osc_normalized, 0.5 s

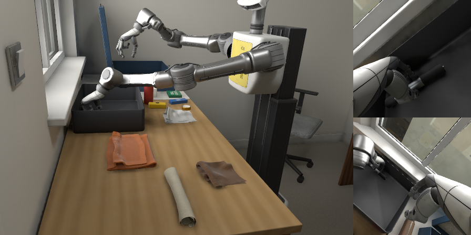R 661 -295 283, 0 0 -100, 99 10 0, 39, tips 14 23 134, 26 78 135, 7 78 135, -11 43 71. L 861 -15 24, -3 0 -100, -100 5 3, 21, tips 15 -31 134, 26 -68 135, 7 -68 135, -11 -47 60. Base. Camera 794 1342 551, -24 -90 -36, -97 24 5

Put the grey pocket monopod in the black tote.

[0.000, 0.000, 0.000, 0.000, 0.000, 0.000, 0.24, 0.000, 0.000, 0.000, 0.000, 0.000, 0.000, 0.000, 0.000, 0.000, 0.000, 0.000, 0.000, -0.008, 0.007, -0.001, 0.000, 0.000, 0.000, 0.55, 0.000, 0.157, 0.055, 0.015, -0.082, 0.025, 0.002, -0.077, 0.029, 0.000, 0.000, 0.000, 0.000, 0.000, 0.000]
